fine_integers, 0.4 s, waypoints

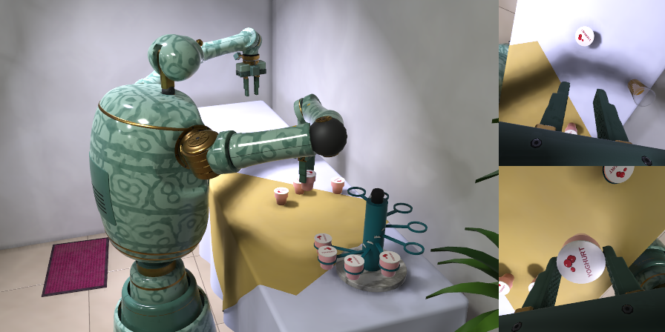R 432 -207 225, 0 1 -100, -85 -53 0, 50. L 595 382 306, 0 -1 -100, 100 -9 0, 30. Base. Camera -436 -1344 928, 46 78 -43, 86 -51 -2
43164,-20704,22540,-27408,15266,82,5046,59532,38230,30574,23127,21172,-102,3022,0,0,0

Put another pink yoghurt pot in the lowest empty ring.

46260,-33552,30366,-24570,19699,-7,4846,59525,38221,30586,23132,21174,-91,3022,20,-9,5
